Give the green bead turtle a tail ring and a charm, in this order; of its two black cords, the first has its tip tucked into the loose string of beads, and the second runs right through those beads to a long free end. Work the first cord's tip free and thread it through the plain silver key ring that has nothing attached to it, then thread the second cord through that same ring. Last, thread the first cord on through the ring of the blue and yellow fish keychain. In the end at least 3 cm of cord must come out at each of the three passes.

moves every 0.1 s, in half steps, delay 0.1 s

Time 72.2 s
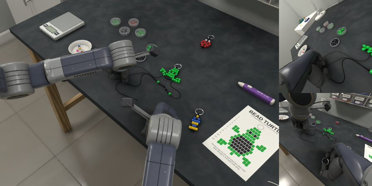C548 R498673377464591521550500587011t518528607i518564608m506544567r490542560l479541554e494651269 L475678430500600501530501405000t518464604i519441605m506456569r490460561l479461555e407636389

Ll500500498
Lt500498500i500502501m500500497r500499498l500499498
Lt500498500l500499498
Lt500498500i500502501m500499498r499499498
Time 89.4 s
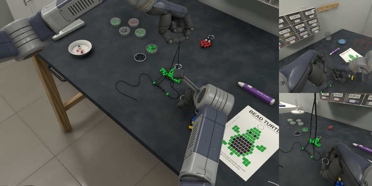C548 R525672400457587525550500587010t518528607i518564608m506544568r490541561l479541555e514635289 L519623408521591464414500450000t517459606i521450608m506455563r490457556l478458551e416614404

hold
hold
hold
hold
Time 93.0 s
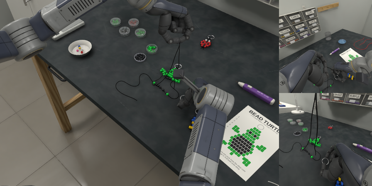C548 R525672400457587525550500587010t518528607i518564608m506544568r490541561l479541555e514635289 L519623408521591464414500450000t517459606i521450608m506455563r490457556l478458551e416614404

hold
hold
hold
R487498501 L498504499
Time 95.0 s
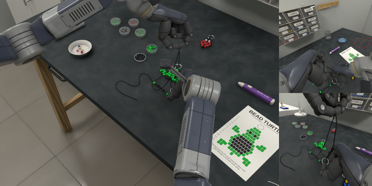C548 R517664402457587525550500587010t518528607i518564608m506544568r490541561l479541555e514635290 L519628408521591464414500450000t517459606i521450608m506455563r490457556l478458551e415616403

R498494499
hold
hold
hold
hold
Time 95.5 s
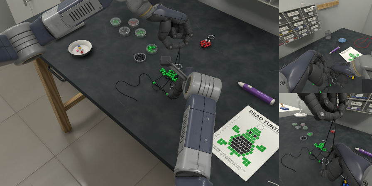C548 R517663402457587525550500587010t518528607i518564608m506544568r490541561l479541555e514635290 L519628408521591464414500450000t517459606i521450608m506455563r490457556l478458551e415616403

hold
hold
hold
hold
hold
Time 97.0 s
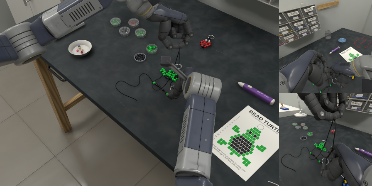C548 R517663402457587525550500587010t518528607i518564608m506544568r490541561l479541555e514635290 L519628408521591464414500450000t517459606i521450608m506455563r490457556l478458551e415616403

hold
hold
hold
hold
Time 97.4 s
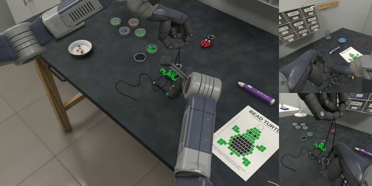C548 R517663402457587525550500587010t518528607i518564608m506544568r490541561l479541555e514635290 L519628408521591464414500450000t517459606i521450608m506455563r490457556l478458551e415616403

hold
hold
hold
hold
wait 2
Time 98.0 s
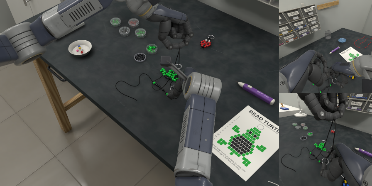C548 R517663402457587525550500587010t518528607i518564608m506544568r490541561l479541555e514635290 L519628408521591464414500450000t517459606i521450608m506455563r490457556l478458551e415616403

hold
hold
hold
hold
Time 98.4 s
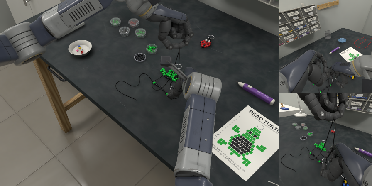C548 R517663402457587525550500587010t518528607i518564608m506544568r490541561l479541555e514635290 L519628408521591464414500450000t517459606i521450608m506455563r490457556l478458551e415616403

hold
hold
hold
hold
hold
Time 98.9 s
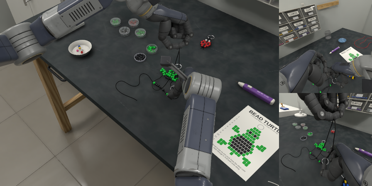C548 R517663402457587525550500587010t518528607i518564608m506544568r490541561l479541555e514635290 L519628408521591464414500450000t517459606i521450608m506455563r490457556l478458551e415616403

hold
hold
hold
hold
R504486493 L504506493
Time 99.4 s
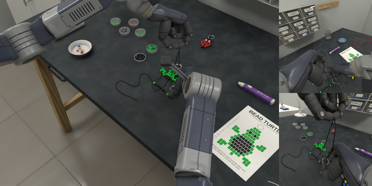C548 R517663402457587525550500587010t518528607i518564608m506544568r490541561l479541555e514635290 L519628408521591464414500450000t517459606i521450608m506455563r490457556l478458551e415616403

R510474488 L508512488
R513468487 L512514486
R513470487 L513512484
R513468487 L512514486
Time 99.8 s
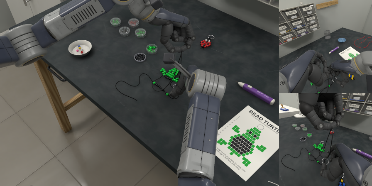C548 R519658400457587525550500587010t518528607i518564608m506544568r490541561l479541555e516633289 L521631406521591464414500450000t517459606i521450608m506455563r490457556l478458551e417618401

R513468487 L510514488
R510470488 L512512486
R510470488 L512512486
R512470486e517484497 L512512486
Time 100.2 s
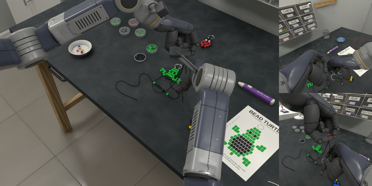C548 R522652398457587525550500587010t518528607i518564608m506544568r490541561l479541555e518632289 L524634404521591464414500450000t517459606i521450608m506455563r490457556l478458551e418618400

R512470489 L512514486
R509472489 L509514487
R507474490 L504512486
R493482486 L492510483t501497498i499503498m500500501
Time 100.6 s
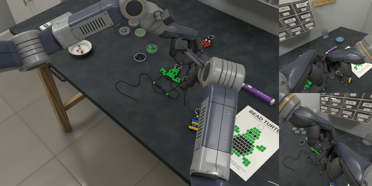C548 R525646396457587525550500587010t518528607i518564608m506544568r490541561l479541555e520630288 L526637401521591464414500450000t517459607i521450608m506455563r490457556l478458551e419620399

R478490483 L478510479m500501502r500501501l500500501
R464498481t499503498i501496499 L467512478m500501503r500501502
R458506480i501495499m500500499r499501499l500500499 L462512478t501495498i500504498e471518497
R458512480t500503498i501494498 L461516479i501504498m500500501
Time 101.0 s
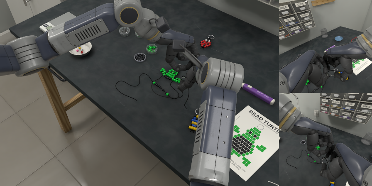C548 R520644392456587525550500587010t517529607i517564609m506544568r490541561l479541555e519633284 L522639397522591464414501450000t517460606i519450607m506456565r490458557l478458552e414624398

R460516481t500504498m500501498r500501498l500500498 L461520479t502494497i501505497m500499499r500499499
R463522480m500501498 L464526479i501504497m500499498l501500499
R463526480m500501498r500501498 L465530480r500499498
R466528483 L469532482l500500499
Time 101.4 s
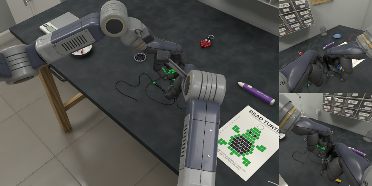C548 R513648388456587525550500586011t518529607i517564609m506544566r490542559l478541553e515637281 L515643393522591464414501449000t517460607i519450608m506455564r490457557l478458552e408629395

R468532484 L470534483t501496499i500501499r499500500
R469536485 L472538484t501497498m500501502r500501502l500501502
R473538487e479520481 L474542485m500501503r500501503
R476542489e479518481 L477544487t501498498i501501499m500501504r500501503l501501503e475522479
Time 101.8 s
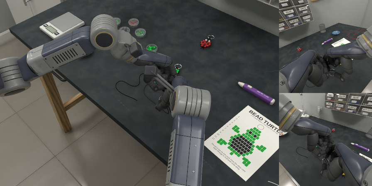C548 R506656384456586525550500586011t518529607i517564609m506545565r490543558l478541553e508644276 L508651389522591464414501450000t517460606i519450607m506455564r490458557l478459552e400637389

R479544491 L483546489i501500499e477518480
R482546491 L485548490
R484548492 L488550490
R486548496 L491550492
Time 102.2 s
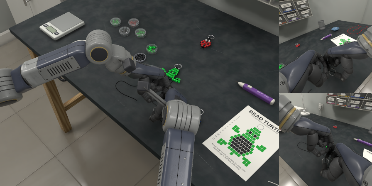C548 R502666382456586525550500586011t518529607i517564609m506545565r490543558l478541553e501647272 L504662388522591464414501449000t517460606i520449607m506456568r490458560l479460554e395642383

R489546498 L494546494t501498499
R492530497 L496530495
L499512494
Lt501499499r500500501
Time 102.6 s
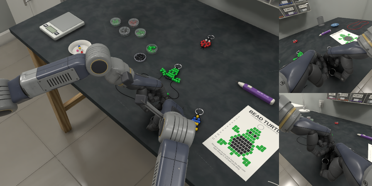C548 R501674382456586525550500586011t518529607i517564609m506545565r490543558l478541553e498649271 L503669387522591464414501449000t517460606i520449607m506456568r490458560l479460554e394644380

hold
L498498499500500500500i500499500
hold
hold
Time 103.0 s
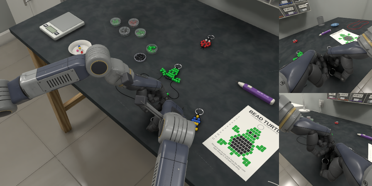C548 R501674382456586525550500586011t518529607i517564609m506545565r490543558l478541553e498649271 L503669387522591464414501449000t517461606i520449606m506456568r490458561l479460555e394645380

hold
hold
Lt500500499i500498501m500500501r500501500l500500501
Lt500505500i499493501m500500504r500500502l500500502
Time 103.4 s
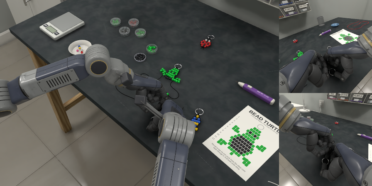C548 R501674382456586525550500586011t518529607i517564609m506545565r490543558l478541553e498649271 L502669387522591464414501449000t517461605i520449606m506456568r490458561l479460555e394645379

Lt500510502i499488502m500500506r500500502
L501500498t500510503i498486502r500500502l500500502
Lt500506501i498487503m500500503r500500502l500500502
Li497488503r500500502
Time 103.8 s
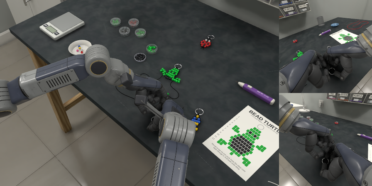C548 R502674382457586525551500586011t517529606i517565609m506545565r490543558l478541553e498649271 L502669387522591464414501449004t517469607i520444606m506456573r490458563l478460557e394645379

Lt500500499i497489503r500500502
Ll501500501
L501498498t500499500r500501501
L500496500r500501501l500501501
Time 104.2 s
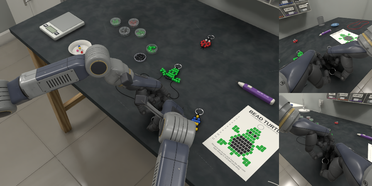C548 R502674382456586525551500586011t517529606i517565609m506545565r490543558l478541553e498649271 L502669387522591464414501449010t517471606i517435608m506456574r490459565l478460558e394645379

L495492504l500501501
L489484510i498497502
L480478520i499499501
Rt500503499 L470476531i500503500
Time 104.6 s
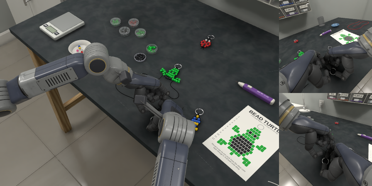C548 R501674382456586525550500587011t517529607i517564609m506545565r490543558l478541553e498649271 L501667388522591464414501449011t517470607i517431609m506456574r490460566l478461560e392644380

Rt500502499i501495498m500499501r500499501 L460480543i501505499
Rm500499502l501500501 L449482553499502502500
Rr500499502 L447486556503504502500e471488515
Rl501500502 L449492553508508503500i500501499
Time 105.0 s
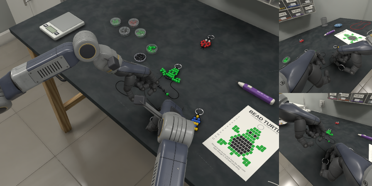C548 R501674382457587525550500587010t518529607i518564609m506544566r490542559l479540553e498649271 L491663399521591464413500450009t517470607i518435609m506456574r490460566l478461560e387643382

L456498545511516505500
L464502536517522507500
L470506531522524507500
L473506527523526505500
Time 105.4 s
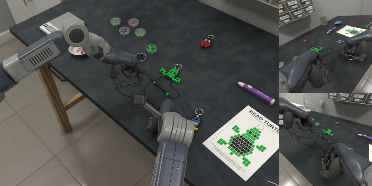C548 R501674382457587525550500587010t518529607i518564609m506544567r490541560l479540555e498649271 L482663409514595472408502462008t517470607i518436608m506456574r490460566l478461560e383640385

L471506529524526506500
L470508528523526508500
L470508528522526507500
L473508527522526507500e486482517
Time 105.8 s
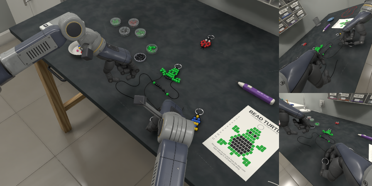C548 R501674382457587525550500587010t518529607i518564609m506544567r490541560l479540555e498649271 L476665415505599485402502479008t517470607i518436608m506456574r490460566l478461560e381638387

L477512524520522506500e488484514
L483518515514514504500
L490514508506508502500
L494506501
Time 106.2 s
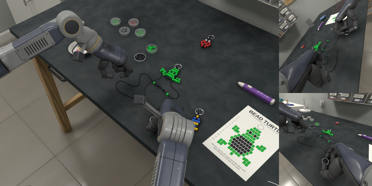C548 R501674382457587525550500587010t518529607i518564609m506544567r490541560l479540555e498649271 L471669421500600499400500496008t517470607i518436608m506456574r490460566l478461560e378635389

hold
hold
hold
L501498498502500501500
